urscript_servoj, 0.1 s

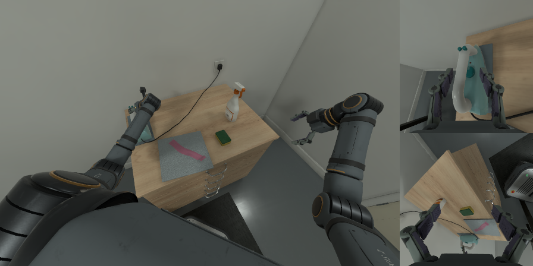R joints 43 14 75 34 -106 84, 634 -230 218, 20 36 -91, -95 -15 -27, 106. L joints 15 33 91 -16 -90 -144, 525 566 170, 18 75 -63, 72 -54 -44, 60. Torso joints 763. Camera 125 28 693, 58 22 -79, 36 -93 0
servoj([0.7550, 0.2365, 1.3134, 0.5966, -1.8580, 1.4589]) # right
rq_move(0) # right
servoj([0.2593, 0.5787, 1.5804, -0.2734, -1.5624, -2.5210]) # left
rq_move(111) # left
set_torso([0.763])

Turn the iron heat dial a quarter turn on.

servoj([0.7541, 0.2376, 1.3154, 0.5989, -1.8590, 1.4597]) # right
servoj([0.4117, 0.4278, 1.4021, -0.4950, -1.6186, -2.2685]) # left
